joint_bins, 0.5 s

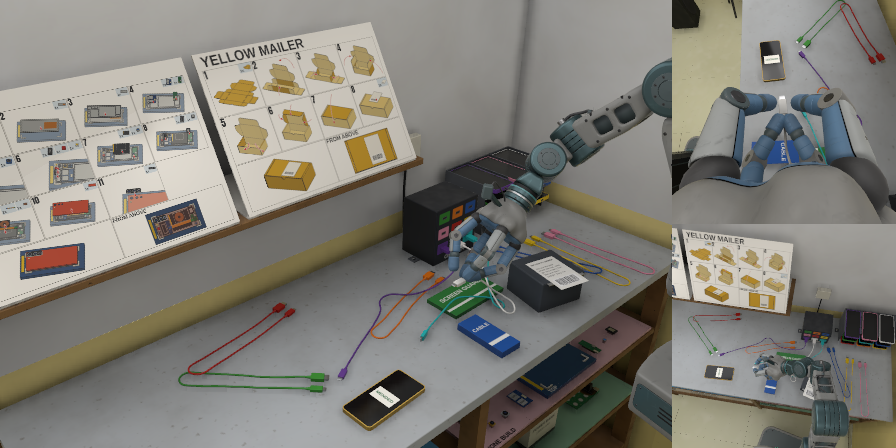R joints 16 -34 17 124 -50 19 81, 469 291 171, -9 73 -68, 76 -39 -52, 17, tips 0 -26 157, 26 0 158, 0 10 156, -9 0 155. Torso joints 578. Base. Camera -368 1014 854, 78 -41 -47, -47 -88 -1

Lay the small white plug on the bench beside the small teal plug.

107 129 182 113 145 101 100 3 128 128 128 128 128 128 128 128 128 128 128 128 128 128 128 128
